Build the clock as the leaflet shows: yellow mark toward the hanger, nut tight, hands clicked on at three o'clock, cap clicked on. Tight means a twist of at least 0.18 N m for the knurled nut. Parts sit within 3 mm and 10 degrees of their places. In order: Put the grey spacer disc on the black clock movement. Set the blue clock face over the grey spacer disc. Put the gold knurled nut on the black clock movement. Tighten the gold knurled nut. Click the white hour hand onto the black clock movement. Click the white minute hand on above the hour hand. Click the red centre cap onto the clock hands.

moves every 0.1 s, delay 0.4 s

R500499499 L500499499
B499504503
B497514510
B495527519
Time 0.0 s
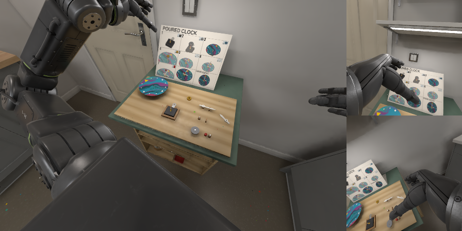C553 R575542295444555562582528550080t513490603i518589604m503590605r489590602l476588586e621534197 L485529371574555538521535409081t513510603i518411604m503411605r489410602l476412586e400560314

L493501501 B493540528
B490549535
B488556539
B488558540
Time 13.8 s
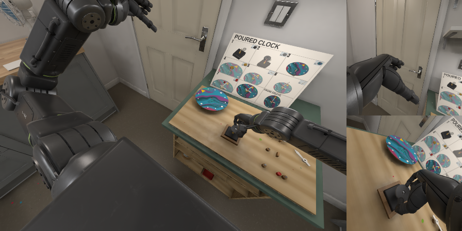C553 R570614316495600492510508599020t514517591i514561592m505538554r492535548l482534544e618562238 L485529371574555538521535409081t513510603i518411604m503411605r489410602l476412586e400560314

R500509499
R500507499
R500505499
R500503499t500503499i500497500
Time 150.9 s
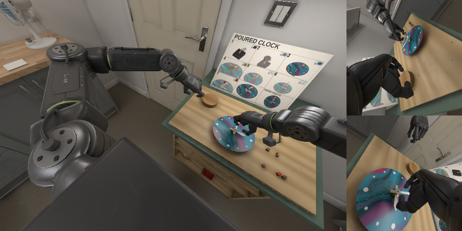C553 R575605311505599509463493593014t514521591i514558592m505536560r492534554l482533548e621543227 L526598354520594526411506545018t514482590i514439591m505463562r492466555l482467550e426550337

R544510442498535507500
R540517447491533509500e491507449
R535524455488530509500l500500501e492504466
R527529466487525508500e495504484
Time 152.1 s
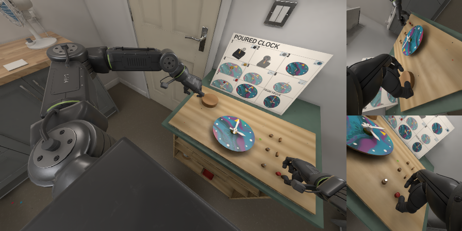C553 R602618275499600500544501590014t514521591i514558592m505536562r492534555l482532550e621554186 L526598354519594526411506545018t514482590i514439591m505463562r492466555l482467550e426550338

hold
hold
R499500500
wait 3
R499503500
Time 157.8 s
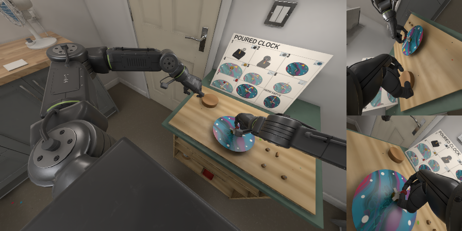C553 R570611317502600506512494599003t515527590i516547592m506537553r491536547l482535543e618551238 L526598354519594526411506545018t514482590i514439591m505463562r492466555l482467550e426550338

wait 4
R500499498
hold
hold
hold
R501500498500500499500
R500501498500500498500
R500502497501500498500
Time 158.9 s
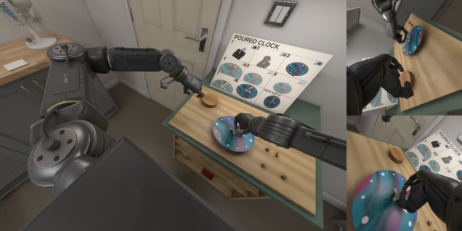C553 R570611317501600506511494599003t515527590i516547592m506537553r491536547l482535543e618551238 L526598354519594526411506545018t514482590i514439591m505463562r492466555l482467550e426550338

R500502498
R500503498
R500503499
R500503498
R500502499
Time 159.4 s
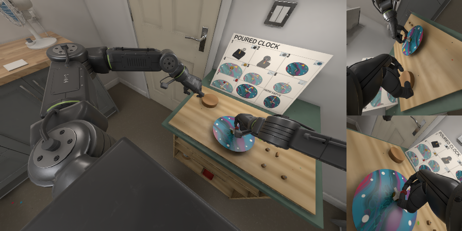C553 R570611317503600507511493599003t515527590i516547592m506537553r491536547l482535543e618552238 L526598354519594526411506545018t514482590i514439591m505463562r492466555l482467550e426550338

hold
hold
hold
R500500498
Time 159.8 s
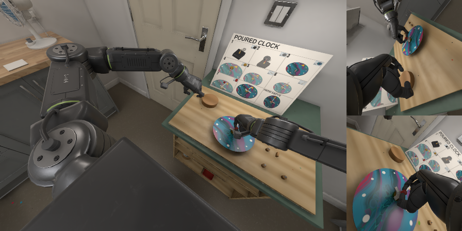C553 R570612317503600507511493599003t515527590i516547592m506537553r491536547l482535543e618552238 L526598354519594526411506545018t514482590i514439591m505463562r492466555l482467550e426550338

R500501498
R500502498
R500503499
R500503499
R500504499
hold
R500505499t503515493i503484489
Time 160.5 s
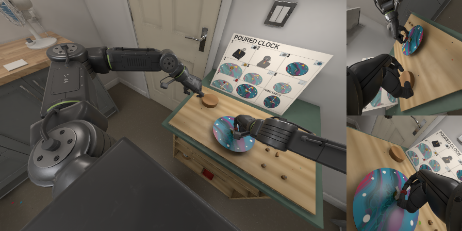C553 R570613317503600507511493599003t515527590i516547592m506537553r491536547l482535543e618553238 L526598354519594526411506545018t514482590i514439591m505463562r492466555l482467550e426550338

hold
hold
R500502499
R500500498t502512495i502488493
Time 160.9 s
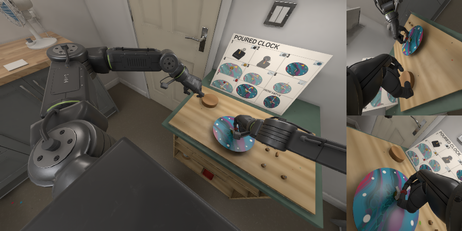C553 R570613317503600507511493599003t515527590i516547592m506537553r491536547l482535543e618553238 L526598354519594526411506545018t514482590i514439591m505463562r492466555l482467550e426550338

Rt501504499i501495498
Rt500499500i500501500
Rt500498500
Rt499497500i499502500
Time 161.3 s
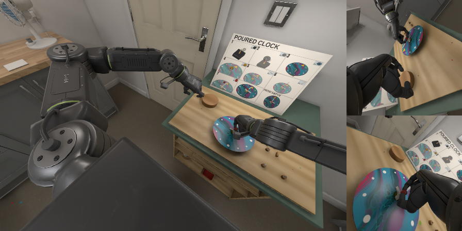C553 R570613317503600507511493599003t515527590i516547592m506537553r491536547l482535543e618553238 L526598354519594526411506545018t514482590i514439591m505463562r492466555l482467550e426550338

Ri499502500
Rt499495500i499507499m500500501r500499501l500499501
Rt499491501i498514499m500499505r500498503
Rt500493501i499510499m500499506r500498505l500499503
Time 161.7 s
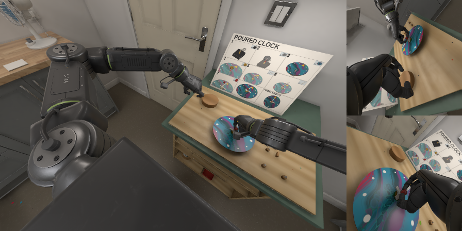C553 R570613317503600507511493599005t515525590i516549592m506537553r491536547l482535543e618553238 L526598354519594526411506545018t514482590i514439591m505463562r492466555l482467550e426550338

Rt500498500m500499506l501498505
R500498499m500500505l501499504
R500490499r500500502l500500502
R501479498r500500502l500500501
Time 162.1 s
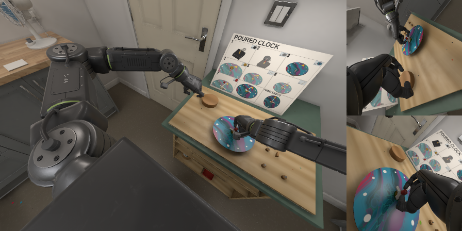C553 R570613317503600507511493599018t514517591i514560592m506536557r491534550l481534544e618553238 L526598354519594526411506545018t514482590i514439591m505463562r492466555l482467550e426550338

R505467494501500499500l500500501e504478489
R511459487502499498500r500500502e507473478
R523456474503498497500l501500501
R535458462503497496500
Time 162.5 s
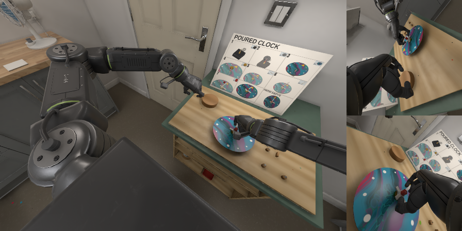C553 R570612317503600507511493599018t514518590i514561591m505536562r491534553l482533548e618552237 L526598354519594526411506545018t514482590i514439591m505463562r492466555l482467550e426550338

R545467451504497495500r500500501
R550476446504497495500l500500501
R550485445504497494500e500507413
R548491448504497495500e492509416
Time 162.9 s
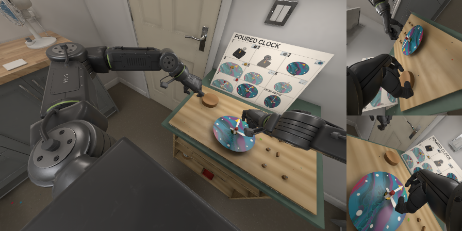C553 R577596310506599510509489599018t514518590i514561591m505536562r491534555l482533549e622543225 L526597354520594526411506545018t514482590i514439591m505463562r492466555l482467550e426549337

R541495455503497495500e488512427
R534498462503497496500
R526500471502498496500
R518501480
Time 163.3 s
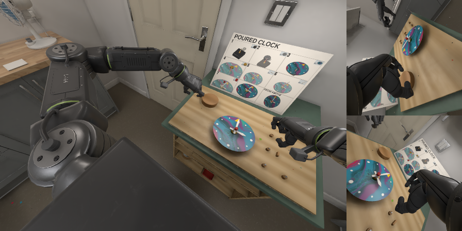C553 R594589293512598516504483598018t514518590i514561591m505536562r491534556l482533550e623545196 L526598354519594526411506545018t514482590i514439591m505463562r492466555l482467550e426550338

R510501489
R504500495500500499500
hold
hold
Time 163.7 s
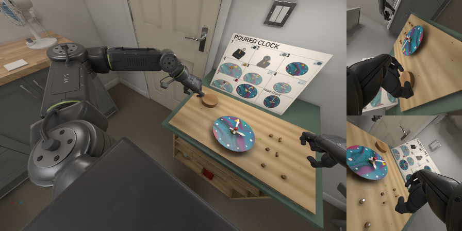C553 R604589283516597520501480598018t514518590i514561591m505536562r491534556l482533550e618549178 L526598354519594526411506545018t514482590i514439591m505463562r492466555l482467550e426550338

hold
hold
hold
hold
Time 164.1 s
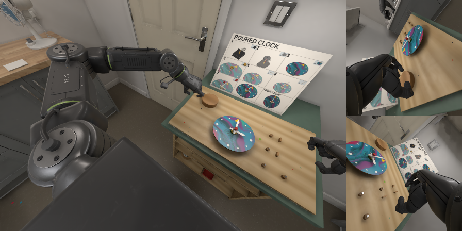C553 R605589281517597520501480598018t514518590i514561591m505536562r491534556l482533550e617550176 L526598354519594526411506545018t514482590i514439591m505463562r492466555l482467550e426550338

hold
hold
hold
hold
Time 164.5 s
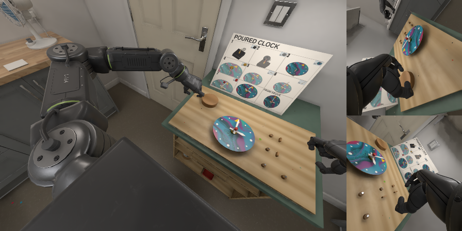C553 R605589281517597520501480598018t514519590i514561591m505536562r491534556l482533550e617550177 L526598354519594526411506545018t514482590i514439591m505463562r492466555l482467550e426550338

hold
hold
hold
hold
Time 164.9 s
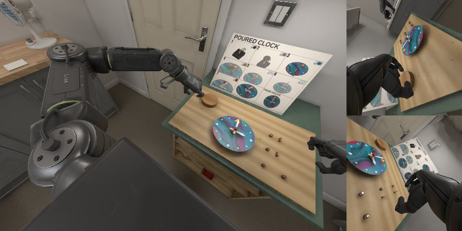C553 R605589281517597520501480598018t514518590i514561591m505536562r491534556l482533550e617550177 L526598354519594526411506545018t514482590i514439591m505463562r492466555l482467550e426550338

done
